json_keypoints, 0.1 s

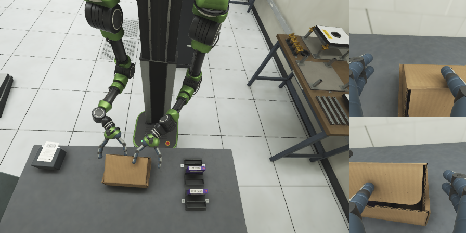R 537 -183 1007, 93 17 -34, 18 -98 0, 116, tips 0 -67 146, 12 66 146, -12 66 146. L 579 8 1046, 94 -8 -34, -8 -100 1, 115, tips 0 67 145, 12 -65 147, -12 -66 147. Base. Camera 808 79 1930, -51 6 -86, -5 99 10
{"right": {"points": [426.4, -203.3, 1047.3, 525.3, -116.3, 1006.6, 549.6, -249.9, 1006.7], "thumb": [0.0, -67.0, 145.5], "index": [11.5, 66.0, 146.4], "middle": [-11.5, 65.7, 146.3]}, "left": {"points": [466.2, 18.1, 1087.2, 572.8, -58.9, 1046.4, 584.2, 75.6, 1045.8], "thumb": [0.0, 66.5, 145.5], "index": [11.5, -65.4, 146.7], "middle": [-11.5, -65.6, 146.7]}, "base": [0.0, 0.0, 0.000]}

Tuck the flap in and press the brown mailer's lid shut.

{"right": {"points": [420.9, -202.5, 1020.8, 520.4, -116.9, 979.5, 543.7, -249.3, 980.2], "thumb": [0.0, -65.9, 146.1], "index": [11.5, 65.6, 146.5], "middle": [-11.5, 65.8, 146.0]}, "left": {"points": [451.6, 18.7, 1062.0, 558.2, -58.3, 1021.2, 569.7, 76.1, 1020.6], "thumb": [0.0, 66.6, 145.4], "index": [11.5, -66.1, 147.2], "middle": [-11.5, -65.3, 146.8]}, "base": [0.0, -0.2, 0.000]}
